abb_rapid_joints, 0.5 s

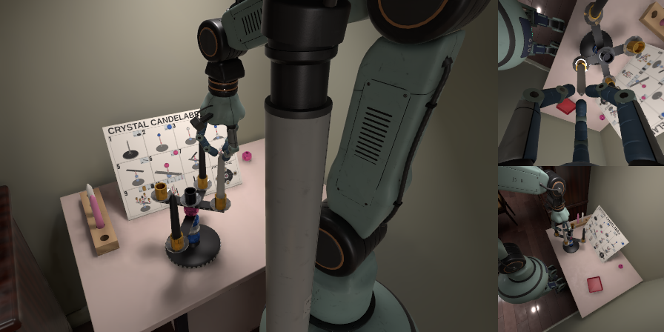R joints 0 -15 124 -1 62 14, 294 -1 356, 1 -1 -100, 97 -23 1, 18, tips 0 -19 144, 14 8 143, -14 8 143. Torso joints 273. Base. Camera -165 403 769, 54 -59 -59, -70 -71 7
MoveAbsJ [-0.2,-14.5,124.3,-0.5,61.8,13.7], vmax, fine, tool0;
g_MoveTo 17.9;
Set_thumb [0.0,-18.6,144.2];
Set_index [13.8,8.1,143.4];
Set_middle [-14.0,8.3,143.1];
Set_torso [273.4];
Set_base [0.0,0.0,0.0];

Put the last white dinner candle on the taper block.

MoveAbsJ [-0.1,-9.9,130.7,-0.6,50.7,14.1], vmax, fine, tool0;
g_MoveTo 34.6;
Set_thumb [0.0,-23.2,146.5];
Set_index [22.5,13.0,147.4];
Set_middle [-21.6,12.3,147.1];
